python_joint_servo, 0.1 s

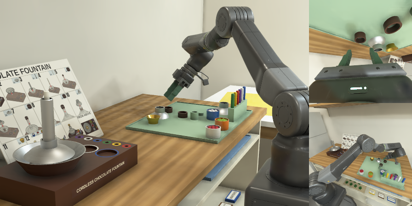R joints 43 66 33 41 78 89, 660 -432 917, 49 42 -77, -65 76 0, 56. Torso joints 441. Base. Camera -85 1093 1296, 46 -86 -23, -88 -47 0
arm.servo_j([0.750, 1.158, 0.576, 0.709, 1.370, 1.551])
arm.gripper.move(0.056)
torso.move(0.441)
base.move(0.000, 0.000, 0.000)

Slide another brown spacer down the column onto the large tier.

arm.servo_j([0.749, 1.156, 0.581, 0.709, 1.366, 1.550])
